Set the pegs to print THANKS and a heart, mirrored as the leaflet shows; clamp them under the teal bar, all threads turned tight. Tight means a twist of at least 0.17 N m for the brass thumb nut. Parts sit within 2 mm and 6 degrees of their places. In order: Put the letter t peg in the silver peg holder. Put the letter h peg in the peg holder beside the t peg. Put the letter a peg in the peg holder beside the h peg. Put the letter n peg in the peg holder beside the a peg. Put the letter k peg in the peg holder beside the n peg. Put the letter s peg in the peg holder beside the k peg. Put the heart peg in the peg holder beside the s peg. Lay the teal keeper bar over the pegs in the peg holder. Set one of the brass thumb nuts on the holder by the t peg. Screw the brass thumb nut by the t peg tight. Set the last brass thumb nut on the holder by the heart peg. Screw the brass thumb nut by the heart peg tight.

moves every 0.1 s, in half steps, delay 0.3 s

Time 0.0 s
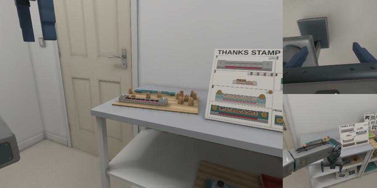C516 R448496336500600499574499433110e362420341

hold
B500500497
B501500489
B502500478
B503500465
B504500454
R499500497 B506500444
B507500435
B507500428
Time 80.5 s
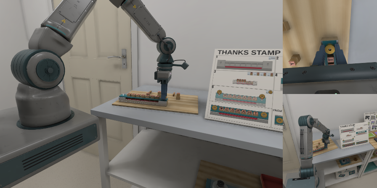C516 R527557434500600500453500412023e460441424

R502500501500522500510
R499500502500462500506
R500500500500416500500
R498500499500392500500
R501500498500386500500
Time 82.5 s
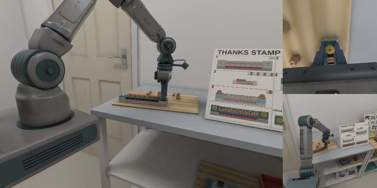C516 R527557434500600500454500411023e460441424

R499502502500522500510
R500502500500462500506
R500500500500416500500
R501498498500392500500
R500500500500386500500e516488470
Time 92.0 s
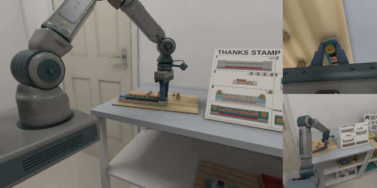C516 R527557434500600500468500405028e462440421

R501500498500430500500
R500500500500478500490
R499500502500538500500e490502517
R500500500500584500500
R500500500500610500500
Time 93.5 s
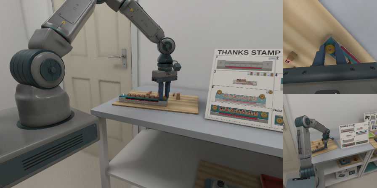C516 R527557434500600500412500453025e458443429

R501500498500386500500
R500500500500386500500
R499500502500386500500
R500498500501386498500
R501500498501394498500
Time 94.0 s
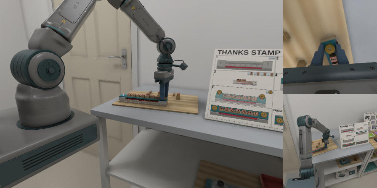C516 R527557434500600500468500405029e462440421

R500500500500430500500
R500500500500478500490
R499500502500538500500
R498500499500584500500
R499500502499610502500e479510539
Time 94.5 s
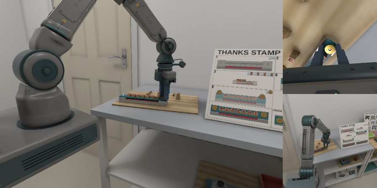C516 R527557434500600500546500411029e465438415

R499500502499614502500
R499500502499614502495
R499500502500614500500
R500500500500614500500
R499500502500606500500
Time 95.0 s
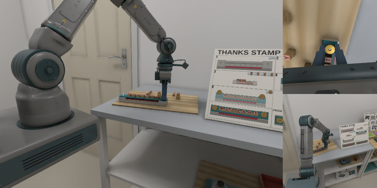C516 R527557434500600500472500404023e461441423

R499500502500570500500
R499500502500522500510
R499500502500462500506
R500500500500416500500
R501500498500392500500
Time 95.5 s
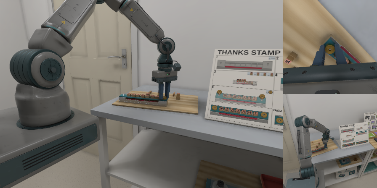C516 R527557434500600500412500453028e458443429

R501500498500386500500e518488468
R500500500500386500500
R500500500500386500500
R500498500500386500500
R501498498501394498500
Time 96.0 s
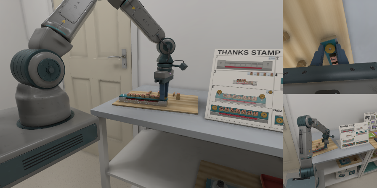C516 R527557434500600500468500405029e462440422

R500500500501430498500
hold
hold
hold
R500500500499544502490
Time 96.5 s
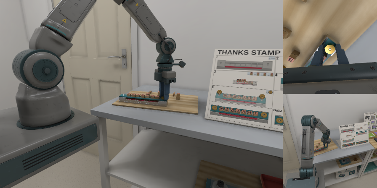C516 R527557434501600500546500411029e465438415

R500500500500588503500
R500500500502612501500
R500500500500614500500
R500500500500614500495e478514541
R500500500500614500500
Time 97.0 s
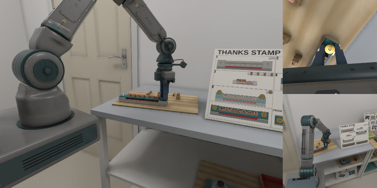C516 R527557434500600500510500401023e463439419

R500500500499612502500
R500500500499606502500
R500500500500570500500
R500500500500522500510
R500500500500462500506
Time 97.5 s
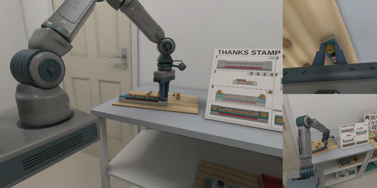C516 R527557434500600500423500436023e458443428

R500500500500416500500
R500500500501390498500
R501500498501386498500
R500500500500386500500
R500500500498386499500
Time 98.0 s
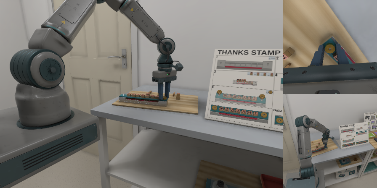C516 R527557434500600500434500425029e460441425

R500498500500386500500
R500498500501394498500
R500500500500432500500
R500500500500478500490
R499500502500538500500
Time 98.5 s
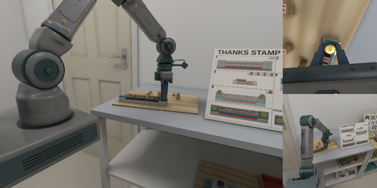C516 R527557434500600500526500404029e465439416

R500500500500584500500e482508529
R500500500500610500500
R500500500500614500495
R500500500500614500500
R500500500502614501500
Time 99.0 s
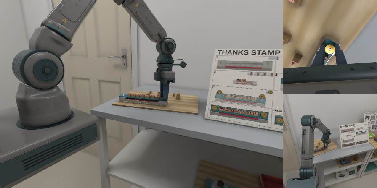C516 R527557434500600500511500401023e463440419

R500500500502614501500
R500500500499606502500
R500500500499570502500
R500500500500522500510
R500500500500462500506
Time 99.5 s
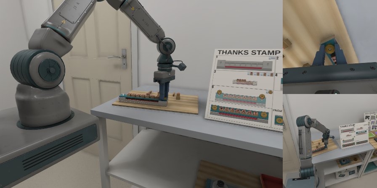C516 R527557434500600500423500436023e458443428

R500500500500416500500
R500500500500392500500e516488470
R500500500500386500500
R500500500500386500500
R500500500501386498500
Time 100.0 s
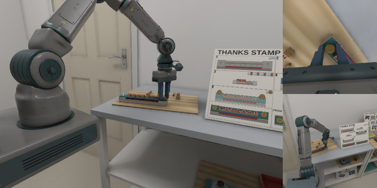C516 R527557434500600500434500425029e460442425

R500498500501386498500
R498498499500394500500
R500500500500430500500
R500500500500478500490
R500500500500538500500
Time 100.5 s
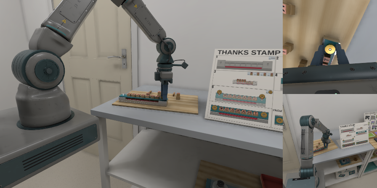C516 R527557434500600500526500403029e464439416

R500500500500584500500
R500500500499610502500
R500500500499614502495
R500500500500614500500e478514541
R500500500500614500500
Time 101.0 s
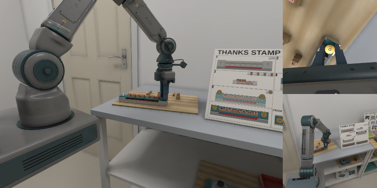C516 R527557434500600500511500401023e463440419

R500500500500614500500
R500500500500606500500
R500500500500570500500
R500500500500522500510
R500500500500462500506
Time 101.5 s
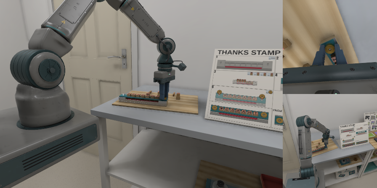C516 R527557434500600500423500436023e458443428

R500500500500416500500
R500500500500392500500
R500500500500386500500
R500500500500386500500
R500500500500386500500
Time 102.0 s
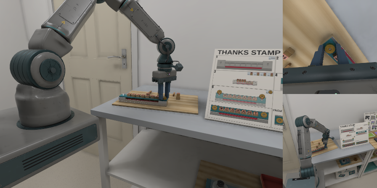C516 R527557434500600500434500425029e460442425

R500500500500386500500
R500498500501394498500
R500498500501430498500
hold
hold
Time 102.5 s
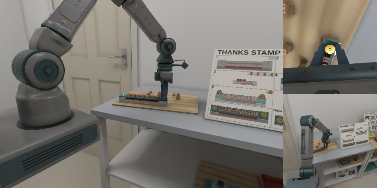C516 R527557434500600500526500403029e465439416

hold
R500502500500500500500
hold
R500500500
R501498498500524500490
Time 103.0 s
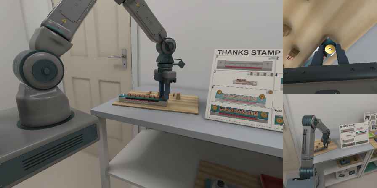C516 R527557434500600500546500411029e465438415

R500500497499566502500e487506525
R500500500499598502500
R500500500499612502500
R499500502500614500495
R499502502500614500500
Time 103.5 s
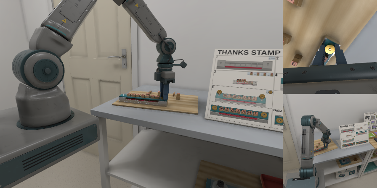C516 R527557434500600500510500401023e463439418

R499502502500614500500
R500502500500614500500
R500502500500590500500
R500500500500548500500
R499500502500490500510e500502503
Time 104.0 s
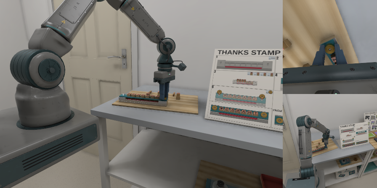C516 R527557434500600500423500437023e459443427

R499502502500436500506e510494485
R500500500500400500500
R501500498500388500500
R501500498500386500500
R500500500500386500500
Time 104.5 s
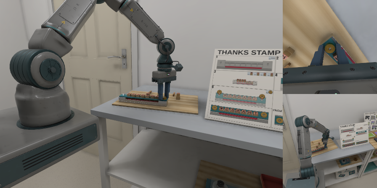C516 R527558434500600500434500425029e459442426

R500500500500386500500
R500498500501388498500
R500500500501410498500
R500500500500452500500
R500500500499508502490
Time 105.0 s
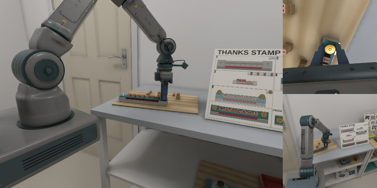C516 R527558434500600500526500403029e464439417

R499500502500564500500
R500500500500600500500
R500500500500614500500e478512538
R500500500499614502495
R500500500500614500500
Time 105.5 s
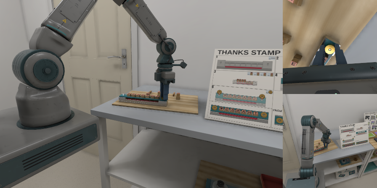C516 R527558434500600500511500401023e464439418

R500500500500614500500
R500500500500614500500
R500500500500590500500
R499500502500548500500
R499500502500490500510
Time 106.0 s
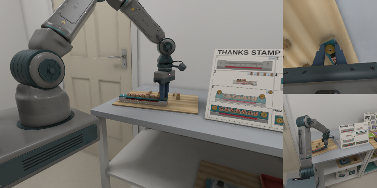C516 R527558434500600500423500436023e459443427

R499500502500436500506
R500500500500400500500
R501500498500388500500
R501500498500386500500
R500500500500386500500e516488470
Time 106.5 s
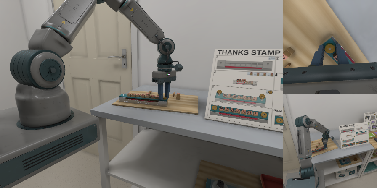C516 R527558434500600500434500425029e460442426

R500500500500386500500
R500500500500386500500
R500498500501410498500
R500498500501452498500
R499500502500510500490
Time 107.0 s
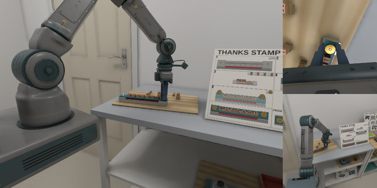C516 R527558434500600500526500404029e464439417

R500502500499564502500
R500502500499600502500
R500500500500612500500
R500500500500614500500
R500502500500614500495e479516539
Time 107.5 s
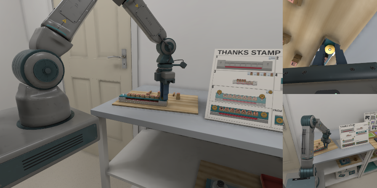C516 R527558434500600500511500401023e464440418

R500502500500614500500
R500502500500614500500
R500502500500590500500
R500500500500548500500
R500500500500492500510
